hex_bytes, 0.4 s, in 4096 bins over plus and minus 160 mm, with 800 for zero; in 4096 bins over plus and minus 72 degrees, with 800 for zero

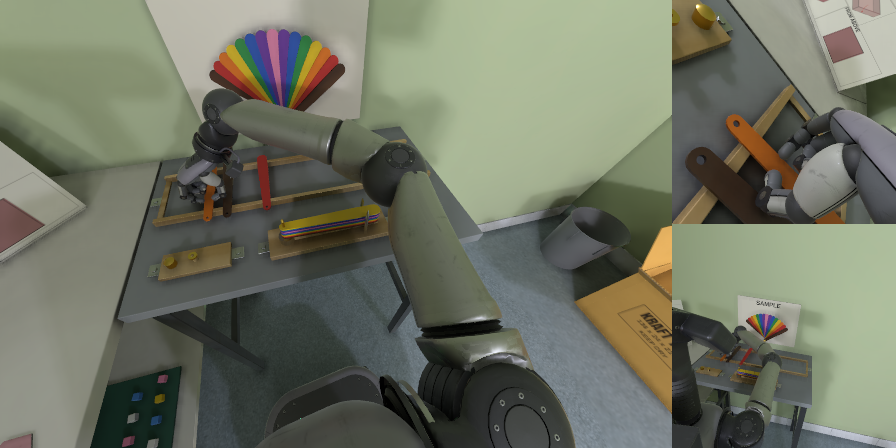R -273 378 355, 0 100 0, -97 0 -24, 7, tips 14 24 91, 15 51 93, 6 37 63, -8 34 55. Base. Camera 390, 0 79 61, 100 0 0

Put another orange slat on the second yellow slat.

80F7E07AF800801815FFF7FE8177EB7FD7E17EA8008007D88008017E3800800800
